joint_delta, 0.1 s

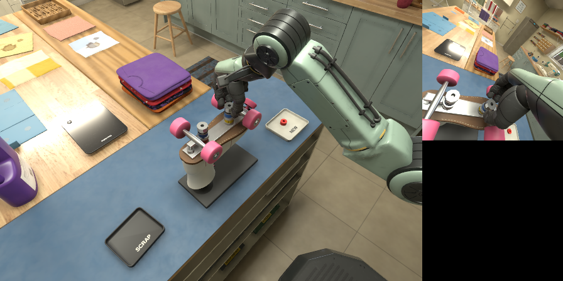R joints -20 14 114 -22 -97 30, 605 130 263, 0 1 -100, 95 -31 0, 32, tips 20 30 149, 31 81 150, 8 82 150, -13 49 79. Torso joints 840. Camera 269 484 704, 49 -42 -76, -68 -74 -3

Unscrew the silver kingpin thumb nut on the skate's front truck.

R454535446380426680501t500499500m500500500r500500500
